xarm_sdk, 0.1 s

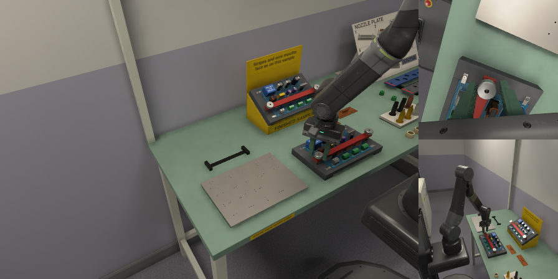R 374 103 57, 0 0 -100, 89 45 0, 34. Base. Camera -99 714 693, 72 -33 -61, -48 -88 -8
arm.set_servo_cartesian([373.6, 102.9, 56.7, 180.0, 0.0, 116.5])
arm.set_gripper_position(261)
base.move(0.0, 0.0, 0.0)

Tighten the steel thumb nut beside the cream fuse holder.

arm.set_servo_cartesian([373.4, 102.5, 57.0, 179.9, 0.0, 116.5])
arm.set_gripper_position(0)
base.move(0.0, 0.1, 0.0)
